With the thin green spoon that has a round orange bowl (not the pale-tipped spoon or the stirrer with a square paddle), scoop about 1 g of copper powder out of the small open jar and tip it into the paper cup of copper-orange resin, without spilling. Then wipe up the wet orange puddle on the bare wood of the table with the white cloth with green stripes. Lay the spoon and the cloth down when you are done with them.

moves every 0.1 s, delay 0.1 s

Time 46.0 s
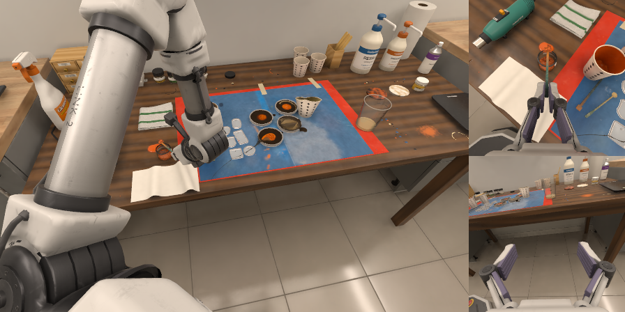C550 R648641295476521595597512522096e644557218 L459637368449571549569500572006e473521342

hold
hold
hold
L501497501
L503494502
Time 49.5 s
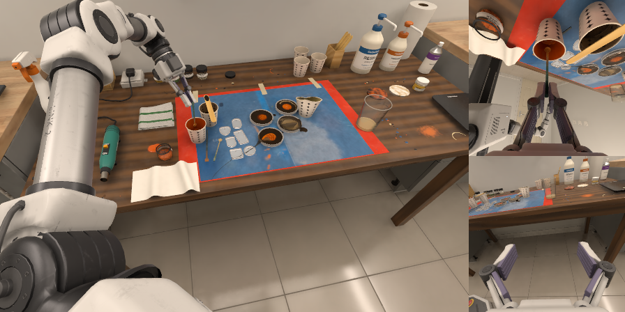C550 R648641295476521595597511522096e645557218 L466618405547575454570501572006e435548357

L500500499
hold
hold
hold
L500499498
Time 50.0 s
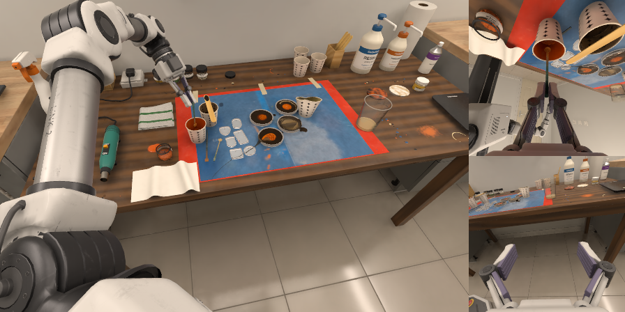C550 R648641295476521595597511522096e645557218 L466618405547575454570501572006e435548357

L501499497
hold
hold
hold
L500495499
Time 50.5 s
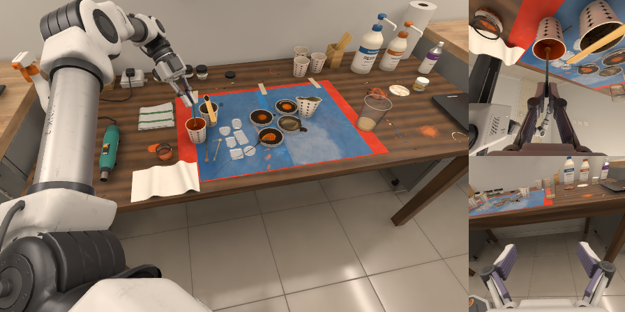C550 R648641295476521595597511522096e645557218 L466618405547575454570501572006e435548357

L501490498500500501500
L505486494502498504500
L510484489504496508500
L518485483506493513500
L525488479508491518500
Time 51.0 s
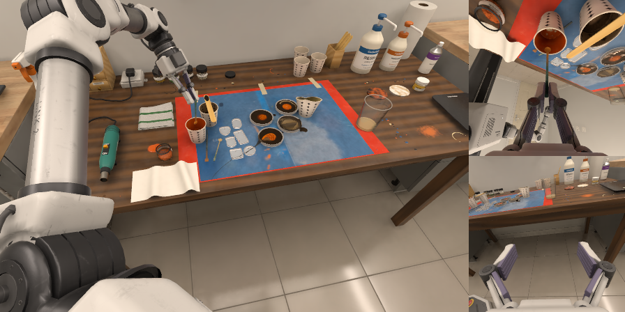C550 R648641295476521595597511522096e645557218 L471612402541582460565504576006e434536352

L532494475509489522500
L535499474510488524500
L536503474511487525500
L535504475511486525500
L534506476511486526500
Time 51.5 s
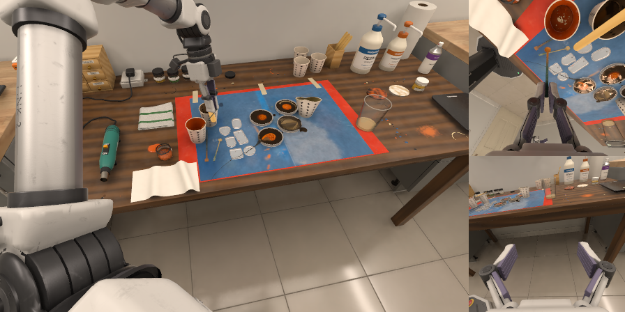C550 R648641295476521595597511522096e645557218 L488612389507598482543513589006e451516341

L533509477511487525500
L532511479511487525500
L530513481511486525500
L528516482510486525500
L526520484509487524500
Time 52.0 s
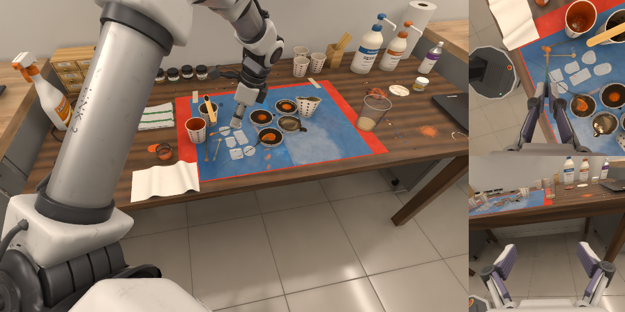C550 R647642295476521595597512522096e644557219 L505619379463593499515507599006e491516330

L523528487507487522500
L520536489505487520500
L516544492503487517500
L513549493501489514500
L509546495500492509500
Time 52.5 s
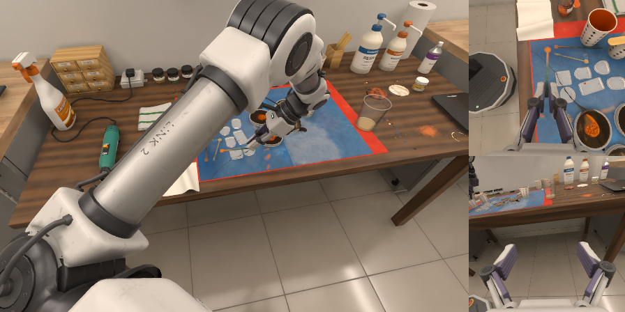C550 R647642295476521595597512522096e644557218 L515638374434575494492501600006e513544331

L505540496500494506500
L502529498500496503500
L500520499
L498511500
L498504500
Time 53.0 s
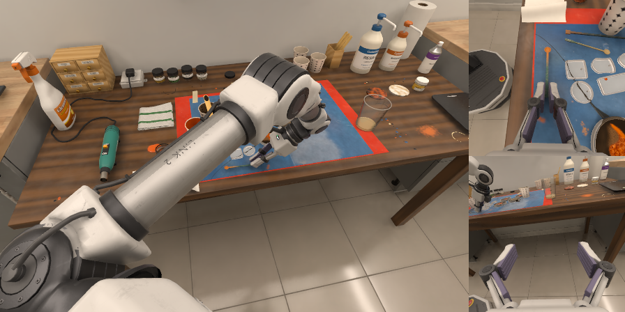C550 R647641295476521595597512522096e644557218 L517652373430571489485501599006e516560335

hold
hold
hold
L499500500
L499500500500500500512
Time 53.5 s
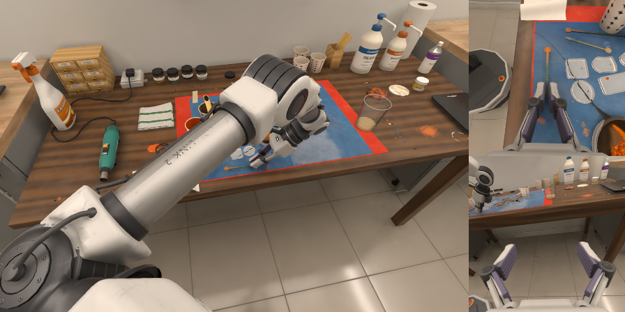C550 R647642295476521595597512522096e644557218 L517653373430571489485500599006e516560335

hold
L498500499
hold
L499496499
L500492500
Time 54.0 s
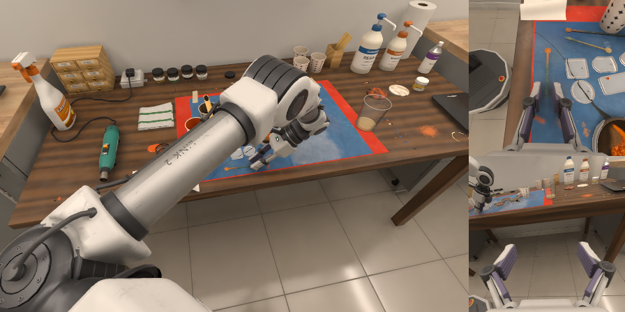C550 R647642295475521595597512522096e644557218 L517652373430571489485501599018e516560335

L499484500500501500512
L495476500500503500500
L487469500501507501534
L476467500501512501500
L463471501501516502529
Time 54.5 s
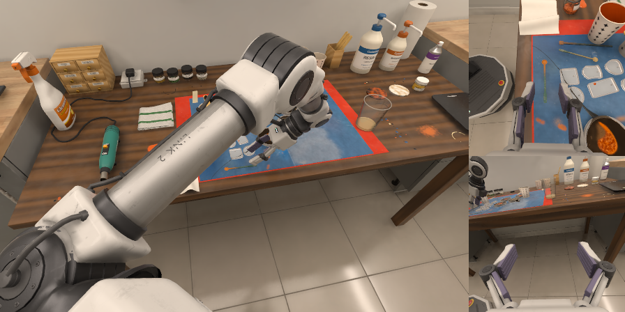C550 R647642295475521595597512523096e644557218 L513640373429570497495499600054e515546331

L451478501501521503500
L443487501501524504500
L440494501502526504500
L439498501502527504500
L439499501501528504500
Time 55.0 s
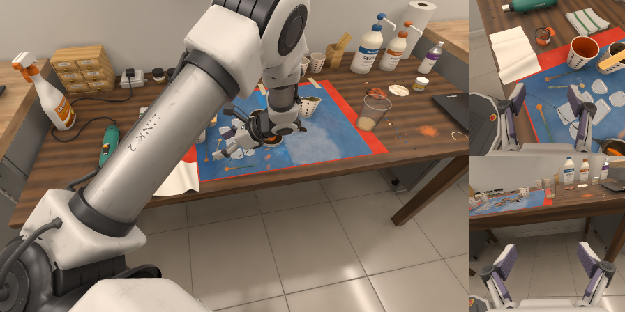C550 R647642295475521595597512523096e644557219 L485634374430566529537498593070e504527329

L439501500501527504500
L438504500501527504500
L445508500502525503500
L453511500502522503500
L463511500502517502500
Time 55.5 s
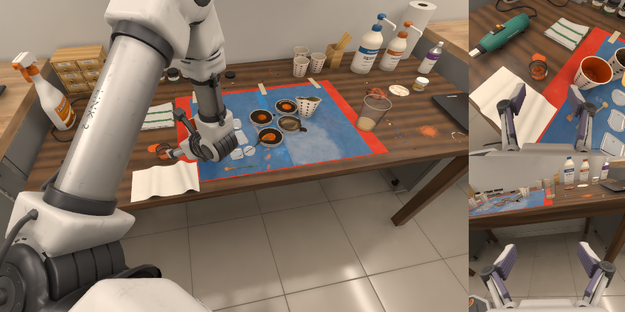C550 R648641295475521595597512523096e645557219 L457636374447562558574500567070e472526346

L474510500502511501500
L485507499501506501500
L494503499
hold
L499499500501500500500
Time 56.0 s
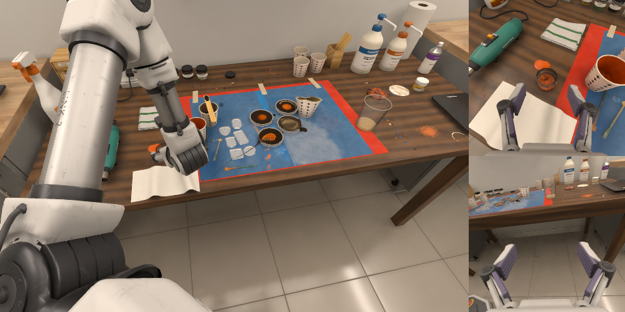C550 R648641295475521595597512522096e645557219 L450640374453561564581500559070e455532352

hold
hold
hold
hold
L499499500
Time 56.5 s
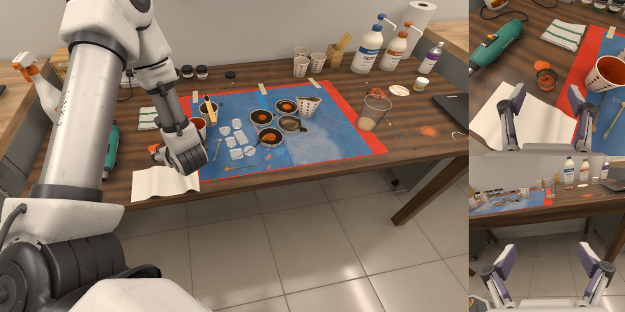C550 R648641295475521595597512522096e645557219 L450639374453560565581499559070e455532352

L499500501
hold
hold
L499499499
hold
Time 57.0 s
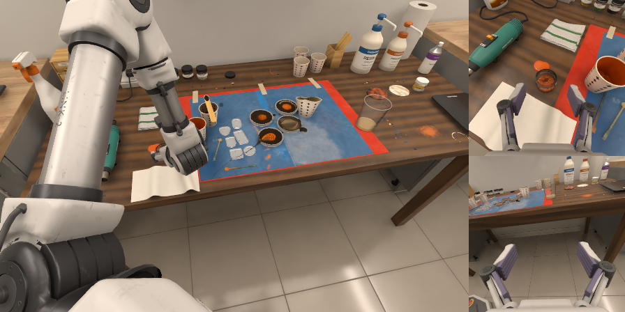C550 R648641295476521595597512522096e645557218 L450640375453560565581499559070e455532352

L499500500
L497502502
L495506504
L492511508
L489515511
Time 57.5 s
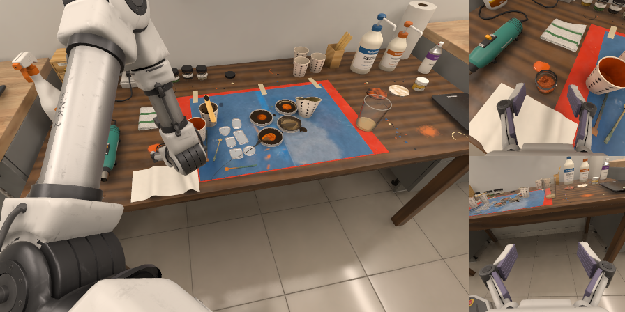C550 R648641295476521595597512522096e645557219 L448642377453560565581500559070e452535353

L488516513
L489515513
L490513512
L491510510
L493507508
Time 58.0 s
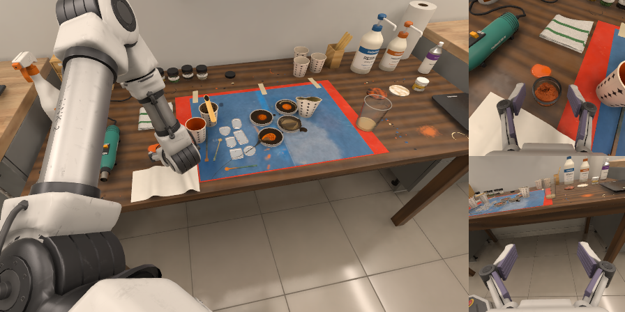C550 R648641295476521595597512522096e645557218 L443650383453560565581500559070e444542356

L496504505
hold
hold
hold
hold
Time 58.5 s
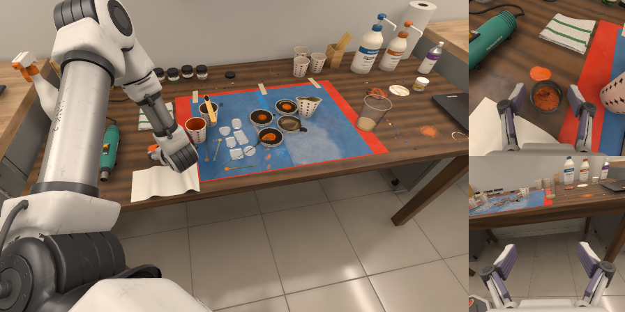C550 R648641295476521595597511522096e645557218 L442651385453560565581500559070e443544357

L499500499500500500472
hold
hold
hold
L499498500
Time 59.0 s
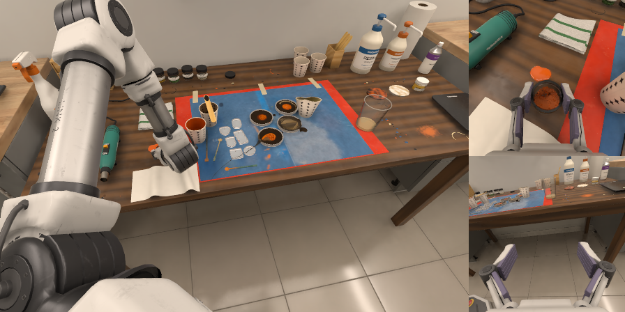C550 R648641295476521595597511522096e645557218 L442651385453560565581500559045e443544357

L500494501
L501488501
L502479503
L504470505
L506463508
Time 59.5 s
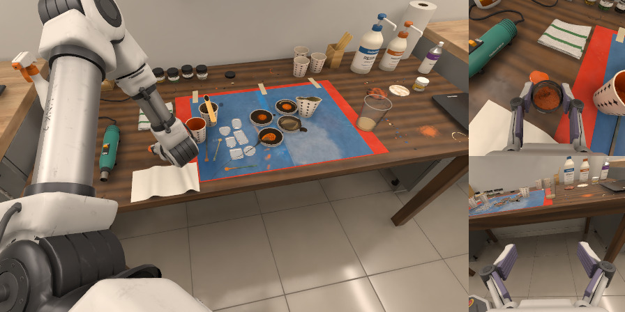C550 R648641295475521595597511523096e645557218 L443643386453560565581499559045e439537353

L508461512500501501500
L513465519500503500500
L520473526500506500500
L527483535501509500500
L532492541501512500500
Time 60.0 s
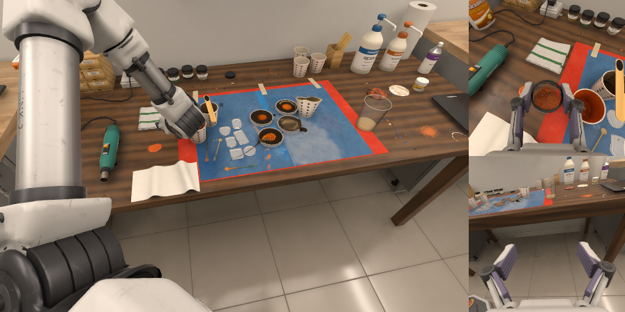C550 R648641295476521595597511522096e645557219 L452628398458560568585500553045e441525347

L535497546501514500500
L536499548500515499500
L537499548500515499500
L537499548500515499500
L537499548501515499500
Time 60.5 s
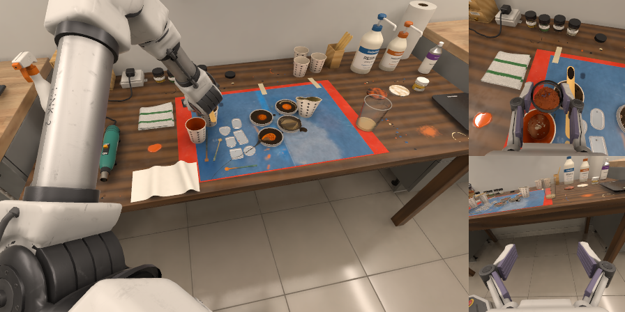C550 R648641295476521595597511522096e645557218 L471627423475560576595501531045e456528349

L537500548501515499500
L537500548501515499500
L537500548500515500500
L536501548500514500500
L535503545501514499500
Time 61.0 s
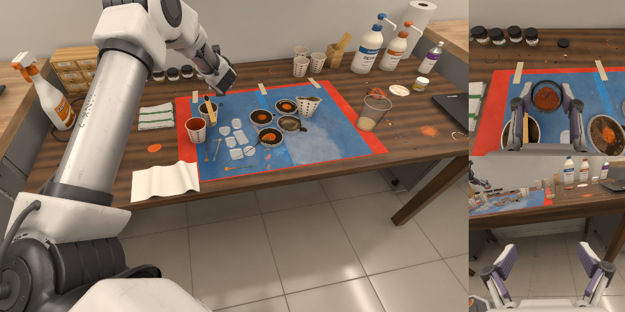C550 R648641295476521595597511522096e644557218 L490627448494561579600501507045e469539353

L529510539501512499500
L523518532501509499500
L517528523501505499500
L512536516501503500500
L507537510
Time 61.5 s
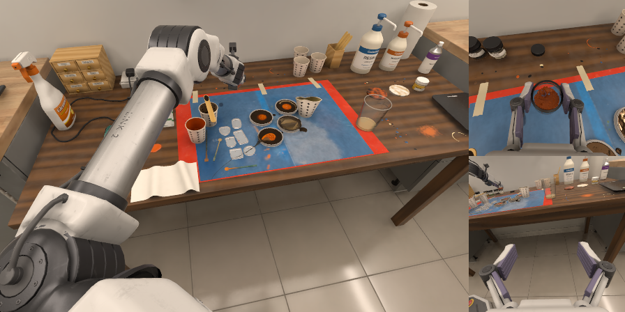C550 R647641295476521595597511522096e644557218 L502638463505560579600500493045e477561358

L504534506
L501525502
L499518500
L497510498
L497506497
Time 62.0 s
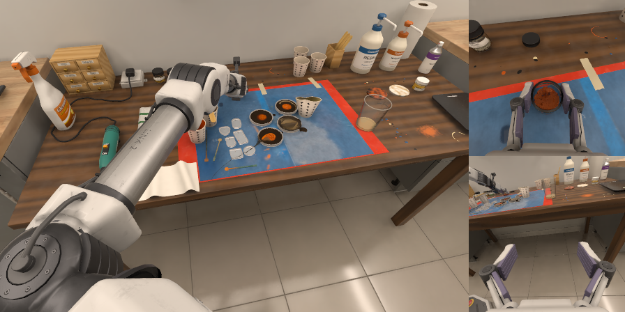C550 R647641295476521595597511522096e644557218 L504650466506560580600500493045e480576358

hold
hold
L498500496
hold
hold
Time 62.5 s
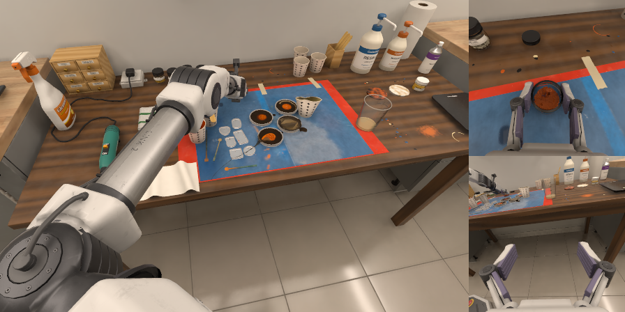C550 R647641295476521595597512522096e644557218 L504650466506560580600500493045e480577358

L498500496500500499520
hold
L498499497500500500500
hold
L499496495
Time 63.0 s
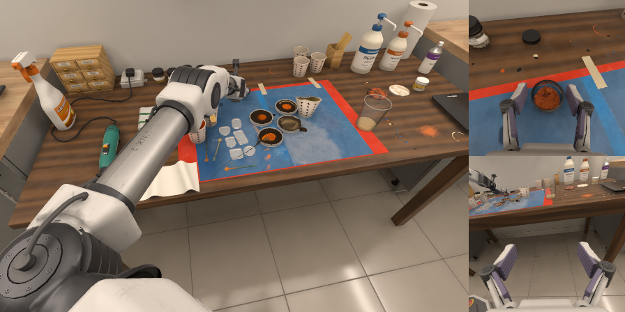C550 R647641295476521595597512522096e644557218 L504651466506560580600500493065e479577358

L498493493
L497486488
L494479483
L488473479500499500500
L479470476499498500500
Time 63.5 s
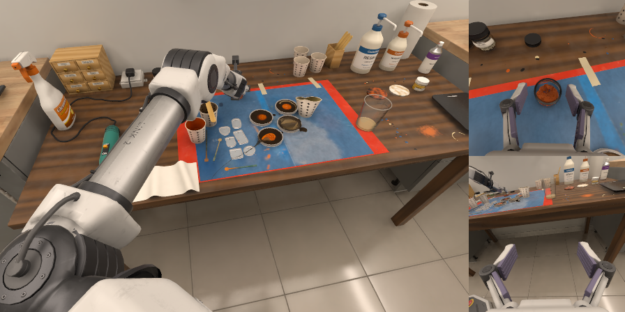C550 R647641295475521595597512523096e644557218 L502643461506560580600500493065e477562358

L468470477499496499497
L459471479499493499500
L452476481498489500500
L447479482497485500500
L443486481496483499500
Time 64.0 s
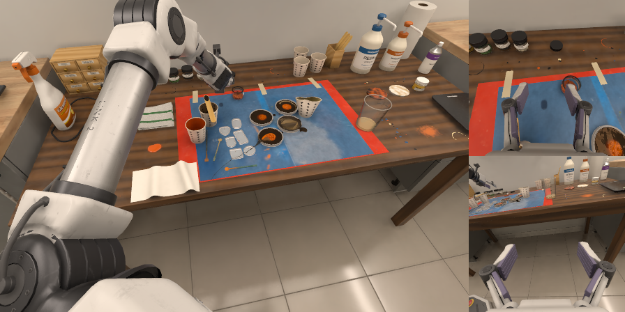C550 R648641295475521595597512523096e645557218 L483629451495561579600499507062e462541355

L441493481496482499500
L440498481496481500500
L439500480496480500500
L440501480496481499500
L441503480496481499500
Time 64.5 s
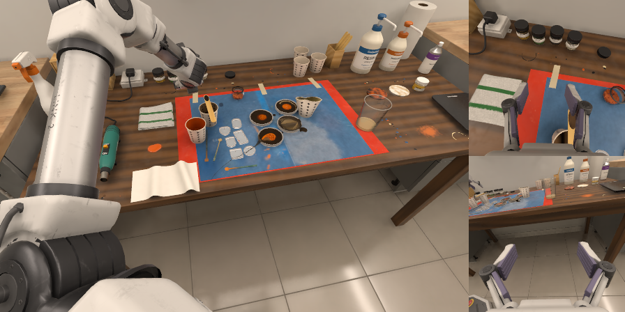C550 R648641295475521595597512523096e645557218 L453627442473566570593498538062e442536353

L443509480496481500500
L448517482497483500500
L455524484497485500500
L464529487498488500500
L473527490498491500500
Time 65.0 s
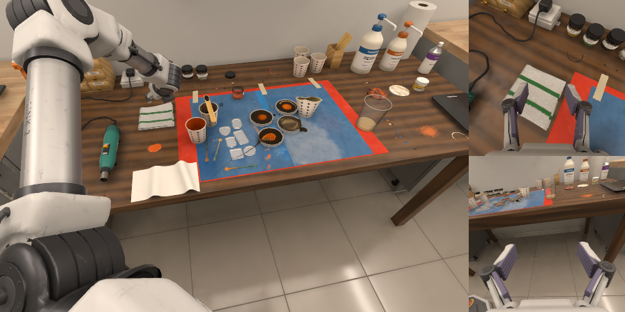C550 R648641295476521595597511523096e645557218 L429637434457570557579499561062e429542353

L482521493499494500500
L490511495
L496504497500498501500
hold
hold
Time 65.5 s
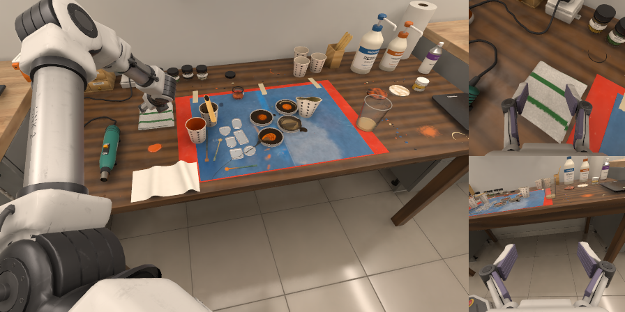C550 R648641295476521595597511522096e645557218 L424643432453570554575500566062e429546355

hold
hold
hold
L500498499
L500498498
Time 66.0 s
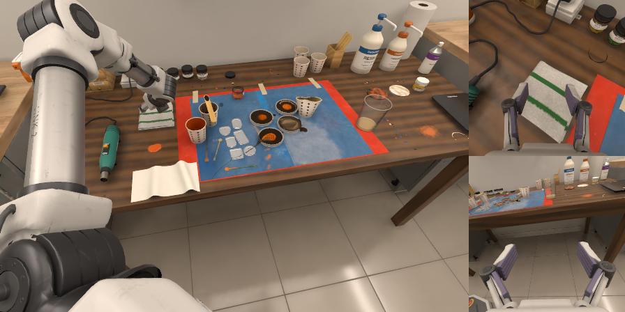C550 R648641295476521595597511522096e645557218 L424643432453570554575500566062e429546355

L500498498
hold
hold
L500503500
L500507500
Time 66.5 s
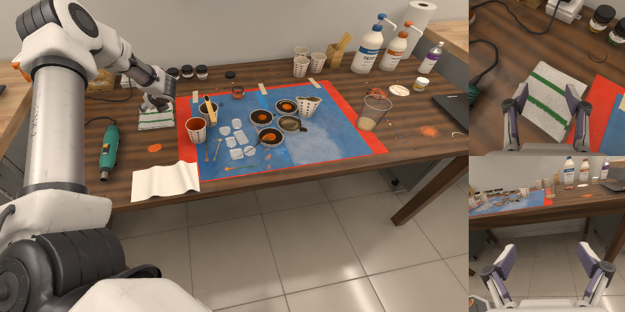C550 R648641295476521595597511522096e645557218 L424643432453570554575500566062e429546355

L501513500
L501517501
L501518501
L500515500
L500510499
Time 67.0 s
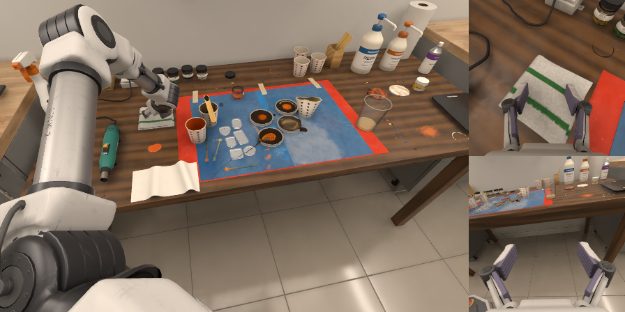C550 R648641295476521595597511522096e645557218 L425652433453570553575500566062e434551357

L500504499
hold
hold
hold
L500500499
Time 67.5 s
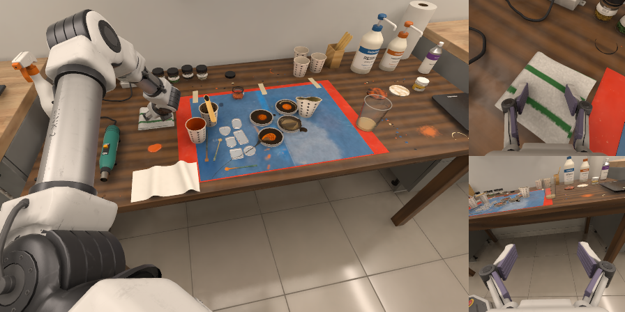C550 R648641295476521595597511522096e645557218 L425653433453570554575500566062e435552358

L499501499
L499501499
L500502499500500500490
hold
hold
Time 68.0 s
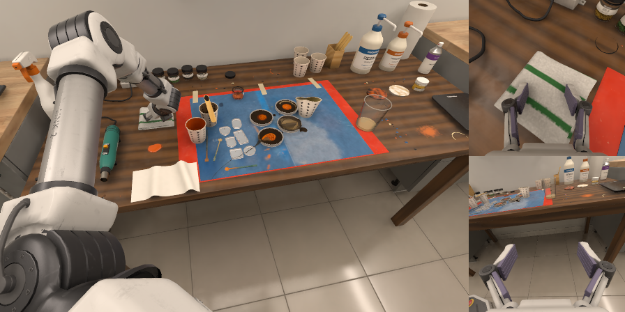C550 R648641295476521595597511522096e645557219 L425653434453570554575500566053e435553359

hold
L498502499499500499490
hold
L498503499499500500497
hold
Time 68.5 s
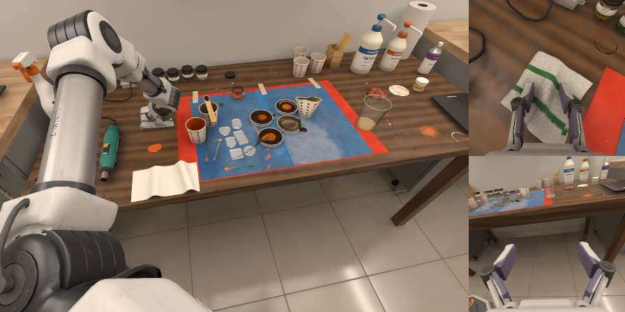C550 R648641295476521595597511522096e645557219 L425653434453570554575500566042e435553359

L499503499500500500490
L498502499
hold
L498503499499500500497
hold
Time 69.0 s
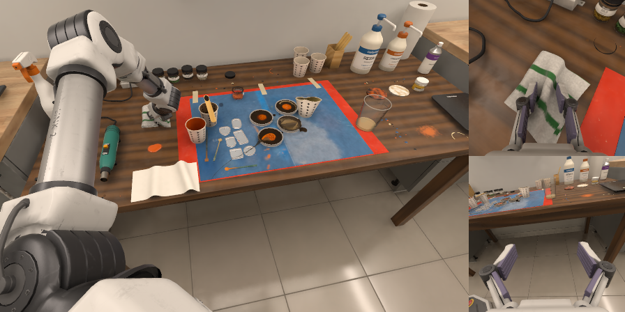C550 R648641295476521595597512522096e645557219 L425653434453570554575500566030e435552358

L498502499
L498502499500500499490
hold
hold
hold
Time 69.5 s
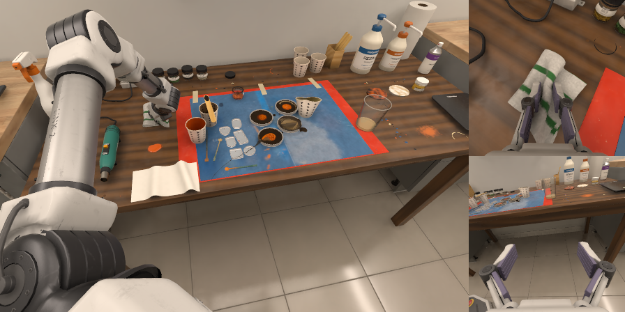C550 R648641295476521595597511522096e645557219 L425653434454570554575499566020e434552358

L499502499499500500490
hold
hold
hold
L499502499500500500494
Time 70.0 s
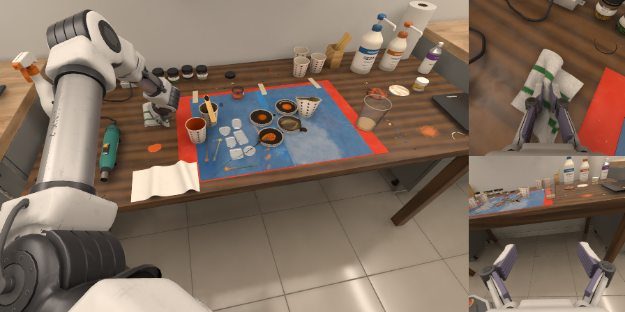C550 R648641295476521595597511522096e645557219 L425653434454571554575500566011e434552358

L499502498500500500494
hold
hold
hold
L499502499499500500490
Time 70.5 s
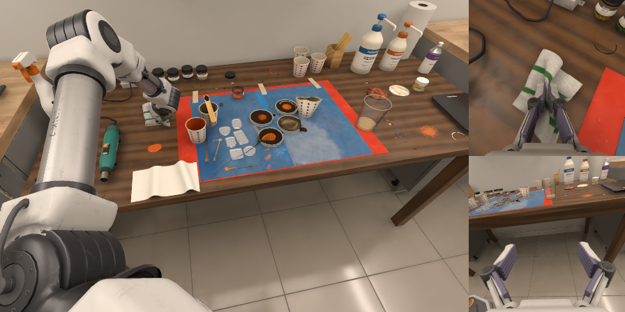C550 R648641295476521595597511522096e645557219 L425653433454570554576500566005e434552358

hold
hold
hold
hold
hold
